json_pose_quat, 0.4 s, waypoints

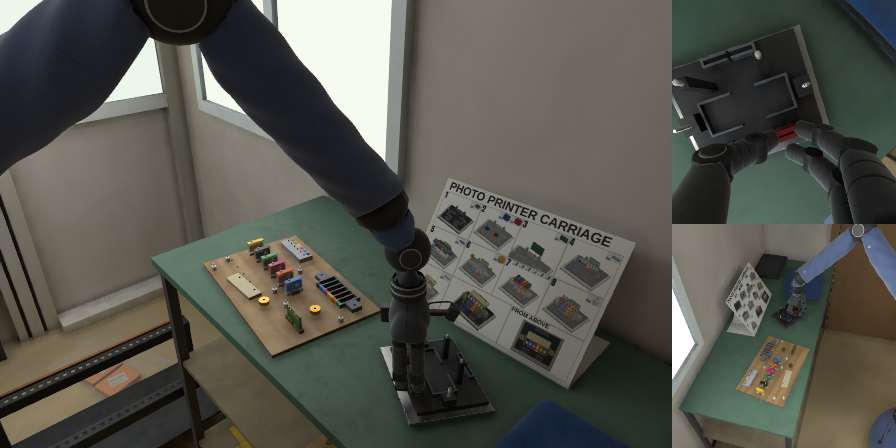R -134 -998 48, -10 -4 -99, -78 63 6, 12, tips 0 -17 176, 15 22 179, -15 13 176. Base. Camera -692 -567 736, 79 -39 -47, -45 -89 -1
{"arm": {"position": [-0.134, -0.998, 0.048], "rotation": [0.054, 0.431, -0.901, -0.005], "gripper": 0.012, "thumb": [0.000, -0.017, 0.176], "index": [0.015, 0.022, 0.179], "middle": [-0.015, 0.013, 0.176]}, "base": [0.000, 0.000, 0.000]}

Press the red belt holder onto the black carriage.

{"arm": {"position": [-0.136, -0.997, 0.047], "rotation": [0.054, 0.434, -0.899, -0.005], "gripper": 0.000, "thumb": [0.000, -0.010, 0.173], "index": [0.015, 0.008, 0.175], "middle": [-0.015, 0.012, 0.175]}}
